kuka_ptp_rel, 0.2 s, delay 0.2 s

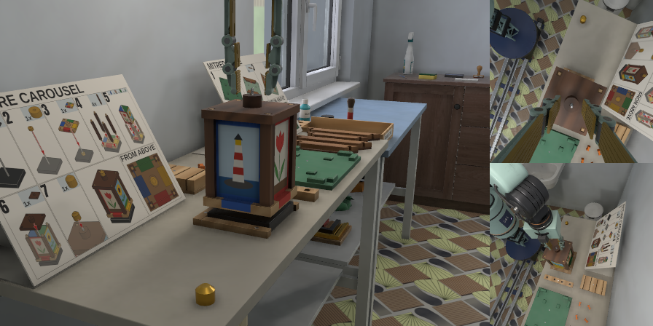R joints 17 31 107 0 42 -122, 723 -211 271, 1 0 -100, 97 25 1, 50. Torso joints 144. Camera 329 661 384, 41 -87 -27, -91 -43 0

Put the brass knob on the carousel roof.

PTP_REL {A1 -3.47, A2 -0.69, A3 3.08, A4 0.02, A5 -2.38, A6 3.46}
